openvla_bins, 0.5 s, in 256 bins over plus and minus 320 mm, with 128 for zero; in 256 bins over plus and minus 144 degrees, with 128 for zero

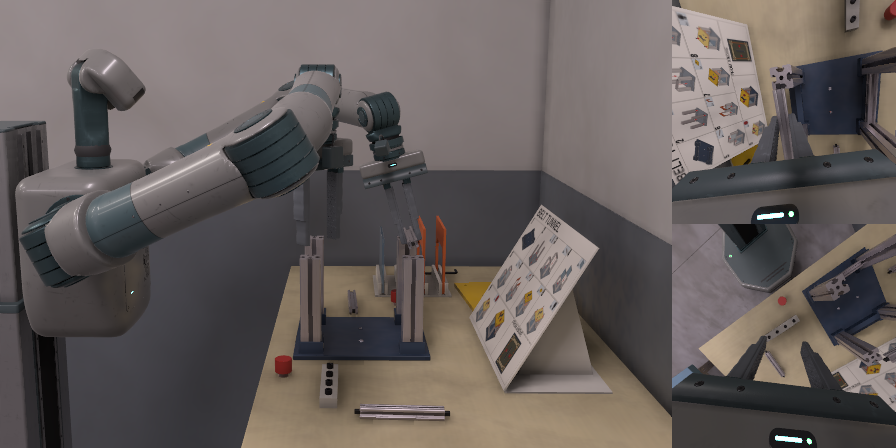R -30 19 1445, 0 98 20, 69 -14 71, 64. L 151 24 1680, 26 95 15, -97 25 6, 19. Base. Camera 580, 0 -98 -20

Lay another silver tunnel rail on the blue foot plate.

128 128 128 128 128 128 127 128 131 130 128 128 128 1 128 128 128
